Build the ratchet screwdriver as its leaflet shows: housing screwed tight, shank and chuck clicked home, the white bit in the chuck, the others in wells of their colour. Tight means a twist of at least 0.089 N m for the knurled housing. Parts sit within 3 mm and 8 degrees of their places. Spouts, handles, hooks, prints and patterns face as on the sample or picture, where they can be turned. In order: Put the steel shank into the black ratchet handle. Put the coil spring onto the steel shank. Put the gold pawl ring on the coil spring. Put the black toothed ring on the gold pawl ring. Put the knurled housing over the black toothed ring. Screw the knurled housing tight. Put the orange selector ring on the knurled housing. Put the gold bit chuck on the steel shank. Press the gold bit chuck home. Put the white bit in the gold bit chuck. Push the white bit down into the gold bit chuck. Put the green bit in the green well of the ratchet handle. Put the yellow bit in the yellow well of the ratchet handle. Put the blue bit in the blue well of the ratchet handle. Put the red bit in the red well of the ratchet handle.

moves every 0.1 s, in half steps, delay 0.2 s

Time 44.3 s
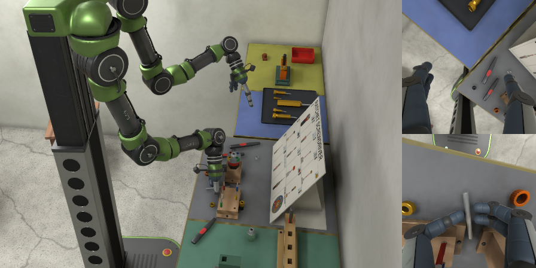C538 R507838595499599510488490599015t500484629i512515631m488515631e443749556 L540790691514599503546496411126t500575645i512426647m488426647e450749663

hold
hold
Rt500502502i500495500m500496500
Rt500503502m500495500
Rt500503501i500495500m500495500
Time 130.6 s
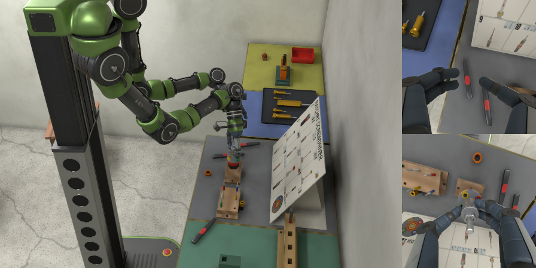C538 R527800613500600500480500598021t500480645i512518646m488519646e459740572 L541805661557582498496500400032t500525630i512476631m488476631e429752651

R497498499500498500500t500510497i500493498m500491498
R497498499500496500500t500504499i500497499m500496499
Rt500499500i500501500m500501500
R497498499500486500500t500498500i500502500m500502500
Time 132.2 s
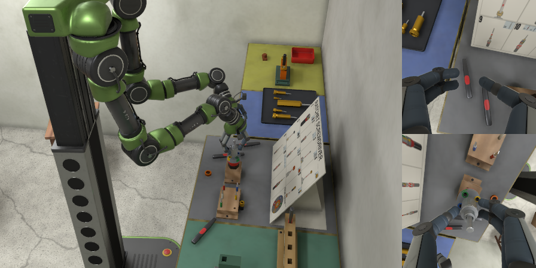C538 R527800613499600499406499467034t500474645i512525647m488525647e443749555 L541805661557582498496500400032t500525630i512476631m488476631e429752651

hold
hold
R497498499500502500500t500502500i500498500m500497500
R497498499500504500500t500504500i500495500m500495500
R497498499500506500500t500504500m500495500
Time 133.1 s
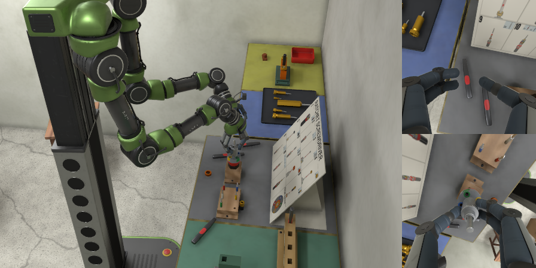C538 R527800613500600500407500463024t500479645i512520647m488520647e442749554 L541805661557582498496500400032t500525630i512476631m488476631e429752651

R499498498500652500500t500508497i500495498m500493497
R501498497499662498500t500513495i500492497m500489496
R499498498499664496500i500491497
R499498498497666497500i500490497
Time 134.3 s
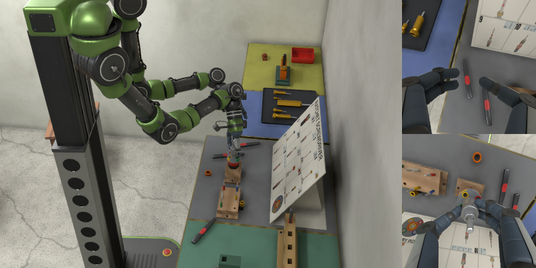C538 R527801613500600500481500598021t500480645i512518646m488518646e459740572 L541805661557582498496500400032t500525630i512476631m488476631e429752651

R497496499500498500500t500504499i500497499m500497499
Rt500499500i500501500m500501500
R497498499500496500500t500498500i500502500m500502500
R497498499500490500500t500497500i500503500m500503500
R497498499500450500500t500496500i500504500m500504500
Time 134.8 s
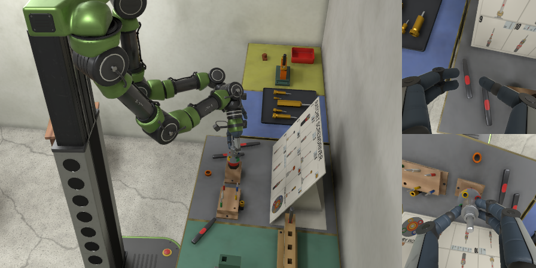C538 R527800613500600500480500598024t500479645i512520647m488520647e459740572 L541805661557582498496500400032t500525630i512476631m488476631e429752651

R499500498500404500500
R499500498500366500500i500503500m500503500
R499498498500346500500
R499498498500340500500t500499500
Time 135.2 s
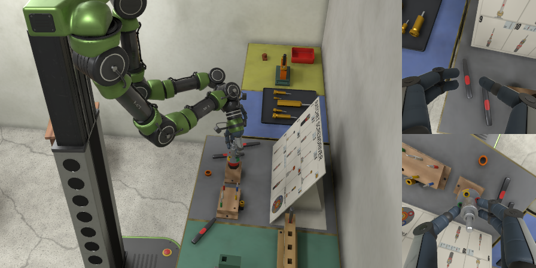C538 R527800613499600500453499588031t500475645i512523647m488523647e457741570 L541805661557582498496500400032t500525630i512476631m488476631e429752651

R499498498501338497500
R499498498501340497500
R500496500503346497500
R502496499503380495500
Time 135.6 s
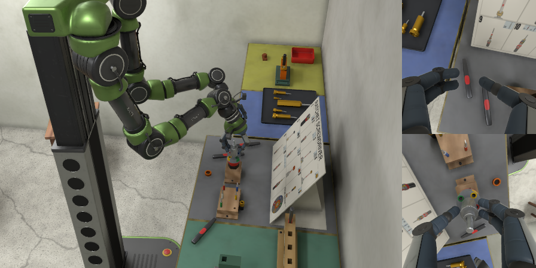C538 R527801613498600500402498522034t500474645i512525647m488525647e447747561 L541805661557582498496500400032t500525630i512476631m488476631e429752651

R502496499503426495500
hold
hold
hold
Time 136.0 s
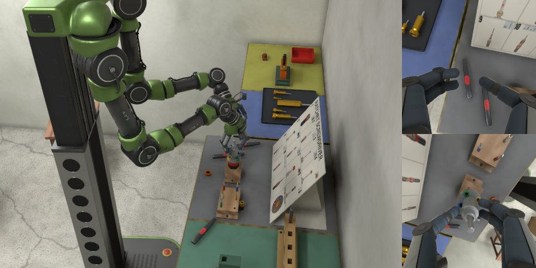C538 R527800613500600500408499462034t500474645i512525647m488525647e443749555 L541805661557582498496500400032t500525630i512476631m488476631e429752651

hold
Rt500501500i500498500m500498500
R497498499500502500500t500504501i500495500m500495500
R497498499500504500500t500504500i500495500m500494500
R497498499500514500500t500505500i500495500m500495500
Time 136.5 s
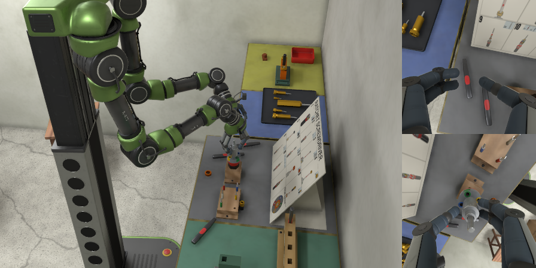C538 R528800613500600500409500459032t500474645i512524647m488524647e442749554 L541805661557582498496500400032t500525630i512476631m488476631e429752651

R497500499500552500500t500505500i500495500m500494500
R497500499500596500500t500505500i500494500m500500499
R499500498500632500500t500503499i500497499m500496499
R499498498499652498500t500508496i500494497m500493497
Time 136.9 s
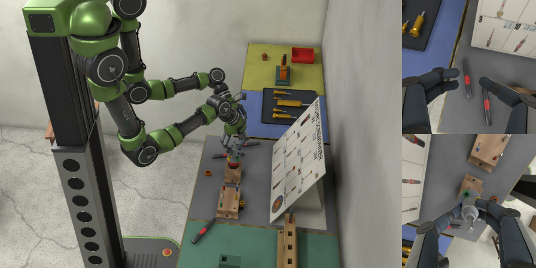C538 R527800613499600500404499472023t500479646i512519647m488519647e443749555 L541805661557582498496500400032t500525630i512476631m488476631e429752651

R499498496499660498500t500513494i500491496m500489496
R499498496497664499500m500490497
R499496496497666499500t500512496i500491497
R499496496497660499500
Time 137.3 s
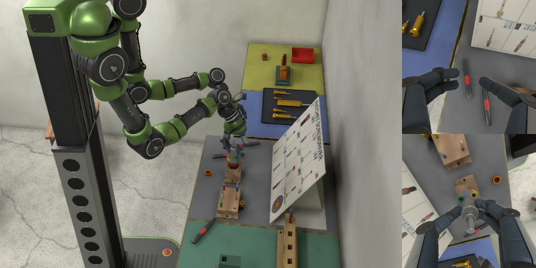C538 R527801613499600501413498549021t500480645i512518646m488518646e448747561 L541805661557582498496500400032t500525630i512476631m488476631e429752651

R499496496496622499500
hold
hold
hold
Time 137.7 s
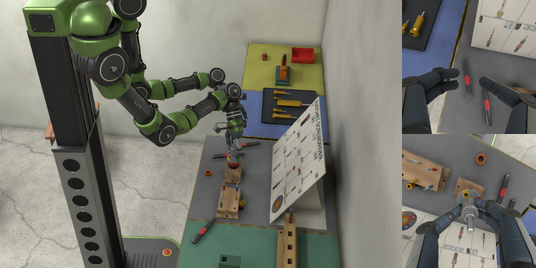C538 R527801613500600501473499596021t500480645i512518646m488518646e457741571 L541805661557582498496500400032t500525630i512476631m488476631e429752651

R497496497500504500500
hold
hold
R497496499500498500500t500509497i500492498m500492498
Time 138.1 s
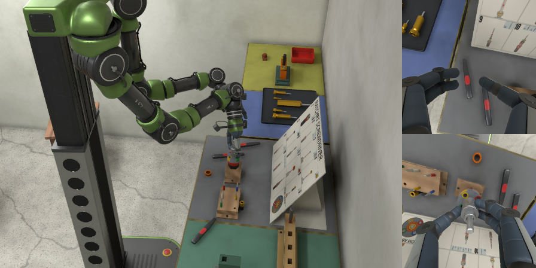C538 R527801613500600500481500598021t500480645i512518646m488518646e460740572 L541805661557582498496500400032t500525630i512476631m488476631e429752651

R497496499500496500500t500504499i500497499m500497499
R497496499500494500500t500499500i500501500m500501500
R497498499500486500500t500498500i500502500m500502500
R497498499500448500500t500497500i500503500m500503500
R497498499500402500500t500496500i500504500m500504500
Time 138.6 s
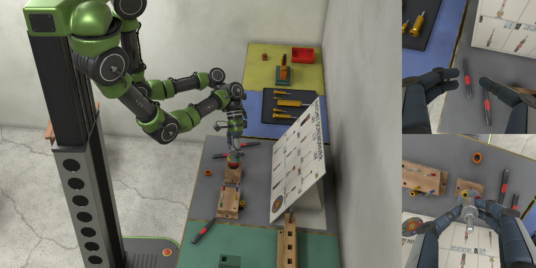C538 R527800613500600500480500598023t500479645i512519647m488519647e459740572 L541805661557582498496500400032t500525630i512476631m488476631e429752651

R499498498500364500500t500497500
R499498498499344498500i500503500m500504500
R499498498501338497500
R499498498501336497500t500499500
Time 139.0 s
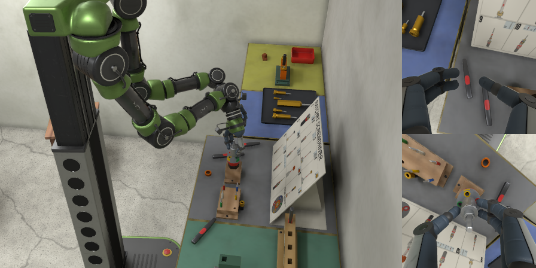C538 R527800613499600500443499582031t500475645i512523647m488523647e454743568 L541805661557582498496500400032t500525630i512476631m488476631e429752651

R499498498501340497500i500501500
R500498500501348497500
R502496499503386495500
R502496499503430495500
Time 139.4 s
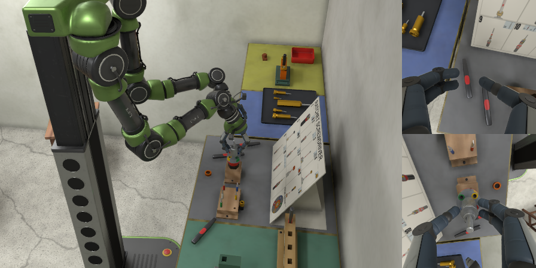C538 R527801613498600499400498509034t500474645i512525647m488525647e445748558 L541805661557582498496500400032t500525630i512476631m488476631e429752651

hold
hold
hold
hold
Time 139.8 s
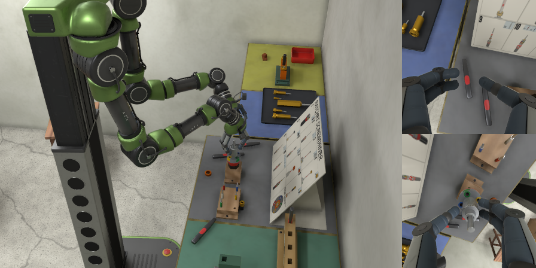C538 R528800613500600500408500460034t500474645i512525647m488525647e443749554 L541805661557582498496500400032t500525630i512476631m488476631e429752651

R497500499500502500500t500502500i500497500m500497500
R497500499500504500500t500504500i500495500m500494500
R497500499500506500500i500495500
R497498499500512500500t500504501i500495500m500494500
R497498497501548502500t500504501i500495500m500494500
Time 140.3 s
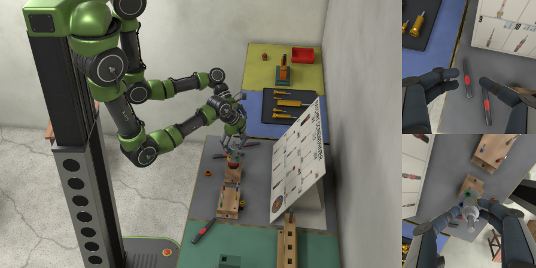C538 R528800613500600500409500459030t500476645i512523647m488523647e442749554 L541805661557582498496500400032t500525630i512476631m488476631e429752651

R497498497501590502500t500505500i500499500m500494500
R499498496500628500500t500504499i500497499m500497499
R499498498499650498500t500509496i500494497m500494497
R499498498499660496500t500513494i500490496m500490495
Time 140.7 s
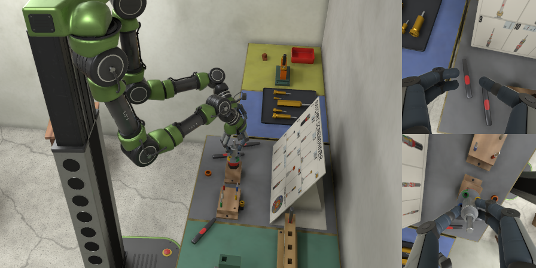C538 R527800613499600500402499478023t500479646i512519647m488518648e443749555 L541805661557582498496500400032t500525630i512476631m488476631e429752651

R499498498499664496500i500491497
R499496498497664497500t500512495i500490497m500489496
R499496498497662499500t500512496
R499494496497626499500
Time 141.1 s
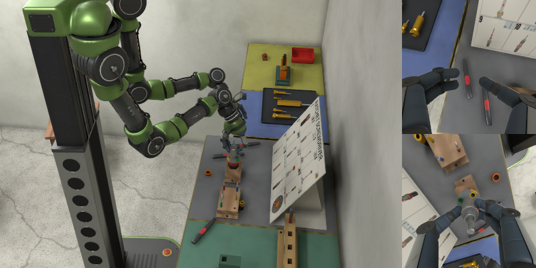C538 R527801613499600501417499556021t500480645i512518646m488518646e449746564 L541805661557582498496500400032t500525630i512476631m488476631e429752651

R499494496498578501500
hold
hold
hold
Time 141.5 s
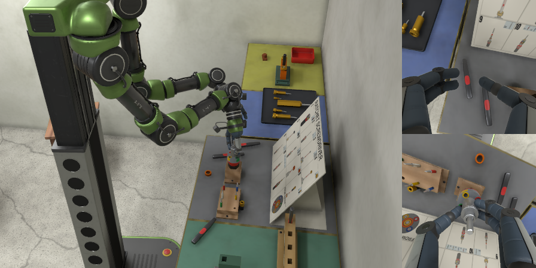C538 R527801613500600500476500597021t500480645i512518646m488518646e459740571 L541805661557582498496500400032t500525630i512476631m488476631e429752651

hold
hold
hold
hold
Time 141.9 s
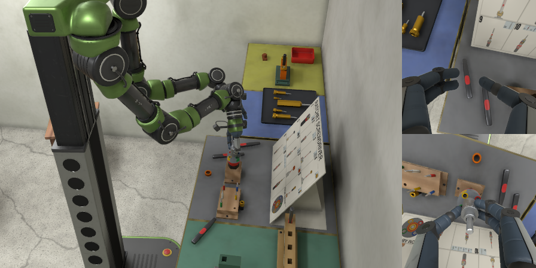C538 R527800613500600500481500598021t500480645i512518646m488518646e460740572 L541805661557582498496500400032t500525630i512476631m488476631e429752651

hold
R497496499
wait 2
R497496499499498498500t500508497i500495498m500494498
R499496498499496498500t500501500i500499500m500499500
Rt500499500i500501500m500501500
R499498498500486500500t500498500i500502500m500502500
R497498499500448500500t500497500i500503500m500503500
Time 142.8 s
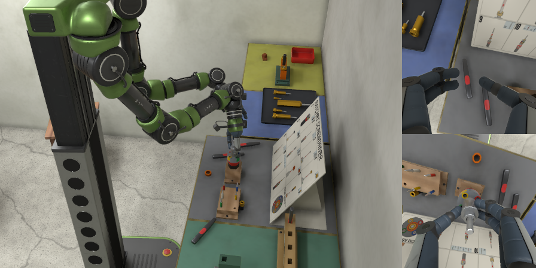C538 R527800613500600500480500598022t500480645i512518646m488518646e459740572 L541805661557582498496500400032t500525630i512476631m488476631e429752651

R497498499500400500500t500496500i500504500m500504500
R497498499500364500500t500497500
R499498498500344500500t500499500i500503500m500503500
R499498498499338498500t500499500
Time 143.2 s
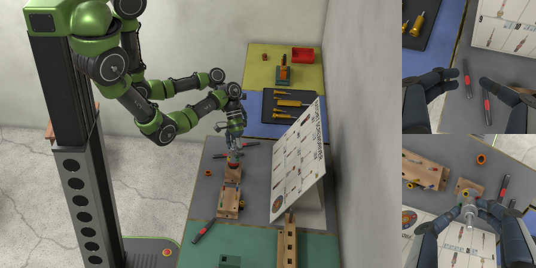C538 R527800613500600500460499592028t500476645i512521646m488522647e457741570 L541805661557582498496500400032t500525630i512476631m488476631e429752651

R499498498501336497500
R499498498501340497500i500501500m500501500
R500498500501348497500
R502496499503386495500
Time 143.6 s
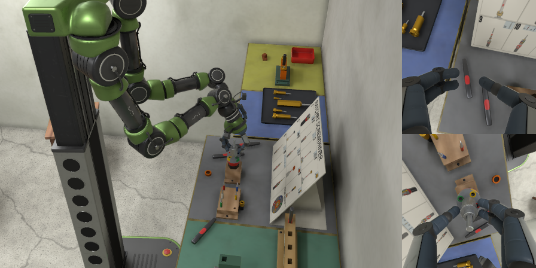C538 R527800613498600500405498530033t500474645i512524647m488524647e447747561 L541805661557582498496500400032t500525630i512476631m488476631e429752651

R502496499503432495500
hold
hold
hold
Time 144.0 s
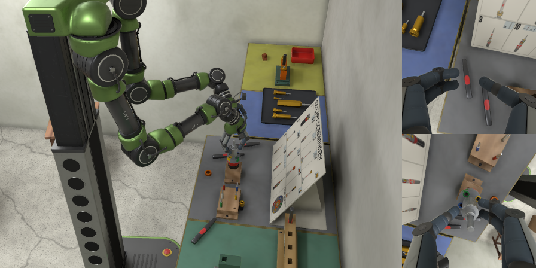C538 R527800613499600499407499463034t500474645i512525647m488525647e443749555 L541805661557582498496500400032t500525630i512476631m488476631e429752651

hold
Rt500502500i500498500m500497500
R497500497500502500500t500505500i500495500m500495500
R497500497500504500500m500495500
R497498497500512500500t500504500i500495500m500495500
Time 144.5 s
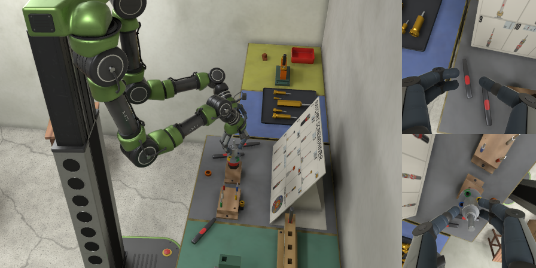C538 R528800613500600500409500459033t500474645i512525647m488525647e442749554 L541805661557582498496500400032t500525630i512476631m488476631e429752651

R497498499500550500500t500504500i500495500m500495500
R497498499501594502500t500502500i500495500m500498500
R499498498500632500500t500504499i500498499m500497499
R499498498499654498500t500509497i500495498m500493498
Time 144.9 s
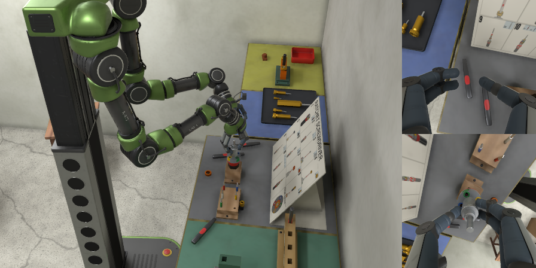C538 R527800613500600500406500466024t500479645i512520647m488520647e442749554 L541805661557582498496500400032t500525630i512476631m488476631e429752651

R499498498499662498500t500513495i500492497m500490496
R499498498499666496500
R499498496497666499500t500513496i500490497m500489497
R499496496497660499500t500512496m500489497
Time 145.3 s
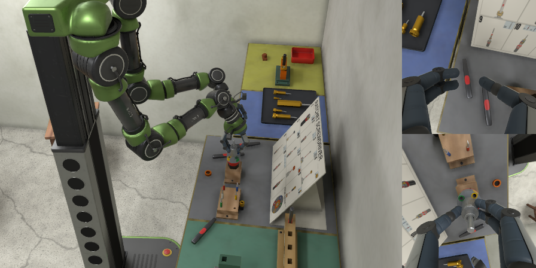C538 R527800613498600501408498539021t500480645i512518646m488519647e448747561 L541805661557582498496500400032t500525630i512476631m488476631e429752651

R499496496497620499500
R499496496497572499500
hold
hold
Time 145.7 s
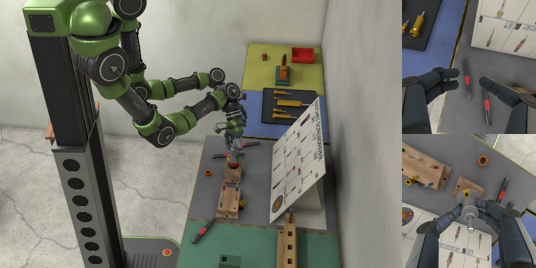C538 R527800613500600501468499595021t500481645i512518646m488518647e457741571 L541805661557582498496500400032t500525630i512476631m488476631e429752651

hold
hold
R497496499500498500500t500510497i500492498m500491497
R497496499500496500500t500504499i500497499m500497499
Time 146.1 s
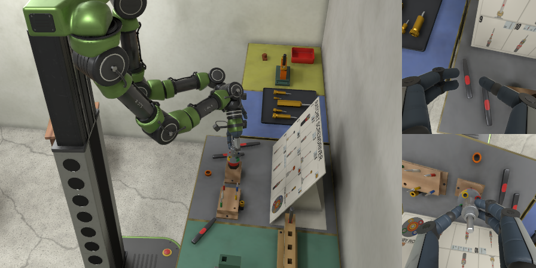C538 R527800613500600500481500598021t500481645i512518646m488518647e459740572 L541805661557582498496500400032t500525630i512476631m488476631e429752651

R497496499500494500500t500499500i500501500m500501500
R497498499500486500500t500498500i500502500m500502500
R497498499500448500500t500497500i500503500m500503500
R499500498500402500500t500496500i500504500m500504500
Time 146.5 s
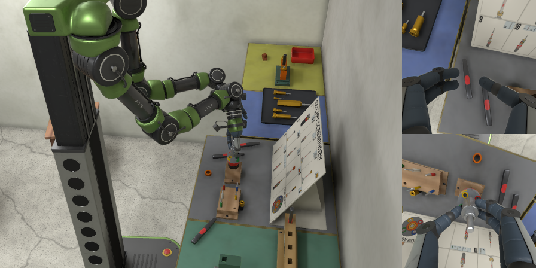C538 R527800613500600500479500598024t500479645i512520647m488520647e459740572 L541805661557582498496500400032t500525630i512476631m488476631e429752651

R499500498500364500500t500495500i500504500m500505500
R499498498500344500500
R499498498499338498500t500499500
R499498498501336497500
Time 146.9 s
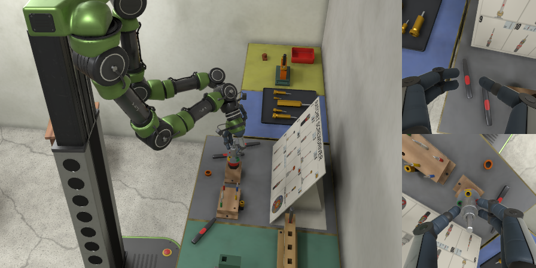C538 R527800613499600501435499576033t500474645i512524647m488524647e454743568 L541805661557582498496500400032t500525630i512476631m488476631e429752651

R499498498501340497500
R500496500501348497500
R502496499503386495500
R502496499503430495500
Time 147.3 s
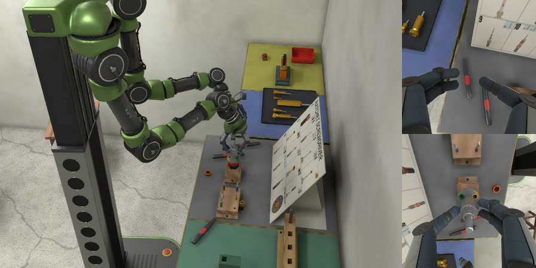C538 R527800613498600499400498498034t500474645i512525647m488525647e445748558 L541805661557582498496500400032t500525630i512476631m488476631e429752651

hold
hold
hold
hold
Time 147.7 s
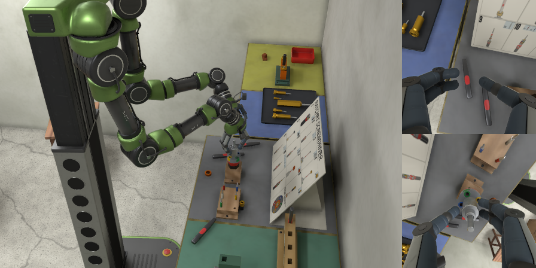C538 R527800613500600500409500459034t500474645i512525647m488525647e443749554 L541805661557582498496500400032t500525630i512476631m488476631e429752651

R497500499500502500500t500502500i500497500m500496500
R497500499500504500500t500505500i500494500m500494500
R497498499500506500500m500494500
R497498499500514500500t500505500i500494500m500494500
R497498499500550500500t500505500i500494499m500494499
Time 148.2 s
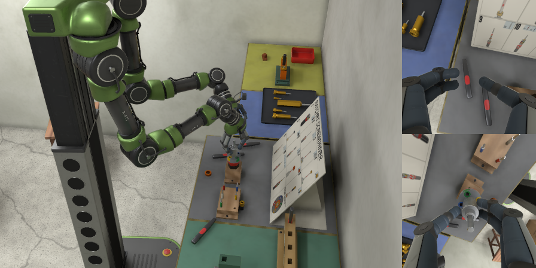C538 R527800613500600500408500460027t500477645i512521647m488522647e442749554 L541805661557582498496500400032t500525630i512476631m488476631e429752651

R497500499500594500500t500501500i500499499m500498499
R499498496500632500500t500505498i500496498m500495498
R499498498499652498500t500510496i500493497m500492497
R501498497499662498500t500514495i500490497m500490497
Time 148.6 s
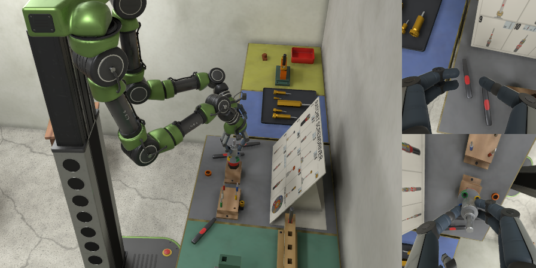C538 R527800613499600500401499488023t500478646i512519647m488519647e443749555 L541805661557582498496500400032t500525630i512476631m488476631e429752651

R499496498499664496500
R499496496497666499500t500512496
R497496497497660499500m500490497
R499496496497620499500
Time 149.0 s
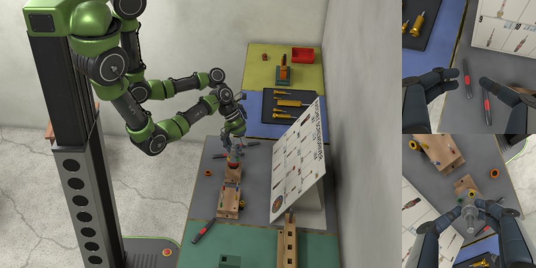C538 R527801613499600501426499567021t500480645i512518646m488518647e450745564 L541805661557582498496500400032t500525630i512476631m488476631e429752651

R499496496497572499500
hold
hold
hold
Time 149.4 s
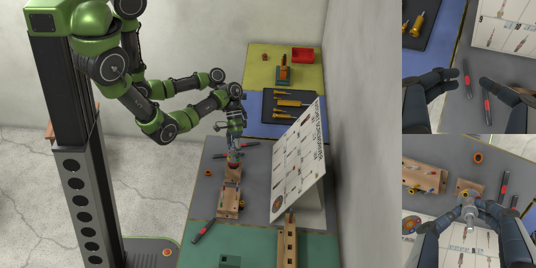C538 R527800613500600500478500598021t500480645i512518646m488518647e459740571 L541805661557582498496500400032t500525630i512476631m488476631e429752651

hold
R497496499500498500500t500509496i500492497m500492497
R497496499500496500500t500504499i500497499m500497499
Rt500499500i500501500m500501500
R497496499500486500500t500498500i500502500m500502500
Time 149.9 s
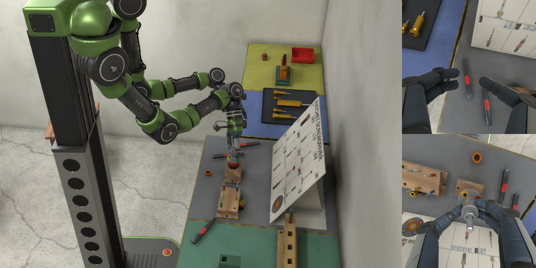C538 R527800613500600500481500598021t500480645i512518646m488518647e459740572 L541805661557582498496500400032t500525630i512476631m488476631e429752651

R499498498500446500500t500497500i500503500m500503500
R499498498500400500500t500496500i500504500m500504500
R499500498500364500500t500496500i500505500m500505500
R499498498500346500500
